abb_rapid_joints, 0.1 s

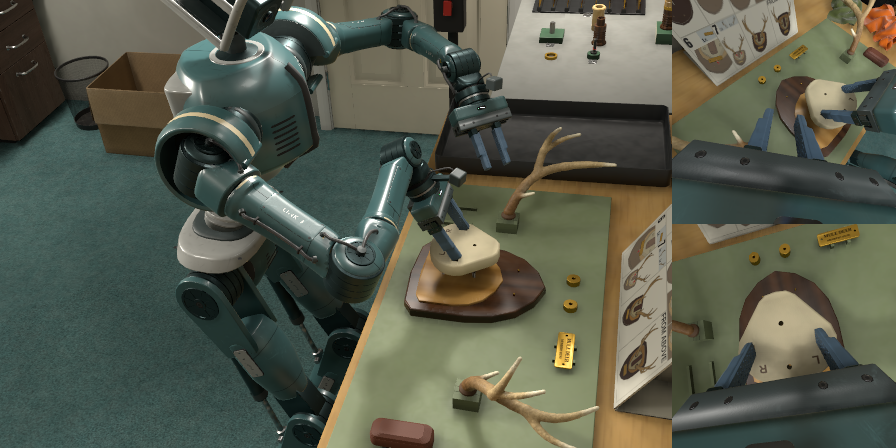R joints 67 19 -85 114 -141 97 88, 434 -10 128, 50 1 -87, 2 -100 1, 83. L joints 63 62 -66 119 -102 50 -2, 481 143 214, 43 -58 -69, -82 -57 -4, 30. Torso joints 424. Base. Camera 682 -1246 1118, -30 75 -60, 95 30 -10
T_ROB_R: MoveAbsJ [66.8,18.9,-84.9,114.0,-141.4,96.5,88.0], vmax, fine, tool0;
T_ROB_R: g_MoveTo 82.8;
T_ROB_L: MoveAbsJ [62.6,61.6,-65.6,118.8,-101.7,49.8,-2.3], vmax, fine, tool0;
T_ROB_L: g_MoveTo 30.3;
Set_torso [423.8];
Set_base [0.0,0.0,0.0];

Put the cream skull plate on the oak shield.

T_ROB_R: MoveAbsJ [66.5,18.9,-85.1,113.8,-141.8,96.2,88.0], vmax, fine, tool0;
T_ROB_R: g_MoveTo 73.6;
T_ROB_L: MoveAbsJ [62.6,61.7,-65.6,118.8,-101.7,49.8,-2.3], vmax, fine, tool0;
Set_base [0.0,-0.1,0.0];
